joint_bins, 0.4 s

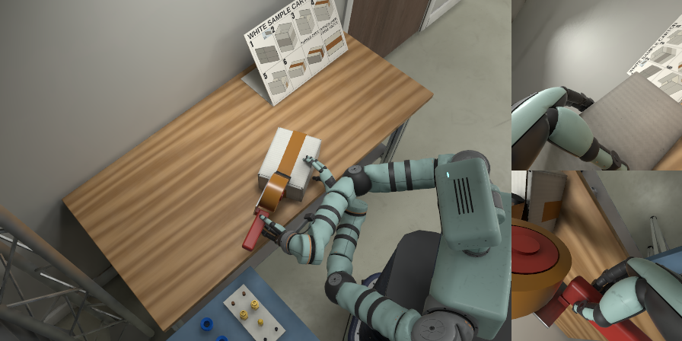R joints 86 6 -56 80 60 -135 -47, 609 50 168, 96 -28 1, 0 -2 -100, 14, tips 23 24 104, 19 52 106, 3 50 104. L joints 72 -2 -82 71 -26 -80 129, 536 -233 64, 81 -38 -46, -41 19 -89, 80, tips 13 6 105, 18 -86 105, 3 -86 105. Torso joints 165. Base. Camera 387 535 1419, 21 -45 -87, -93 -36 -4

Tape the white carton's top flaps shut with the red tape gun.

131 117 113 107 127 115 116 0 125 128 129 128 128 128 128 128 128 128 128 128 128 128 128 128 204 128 128 128 128 128 128 128 128 128 128 128 128 128
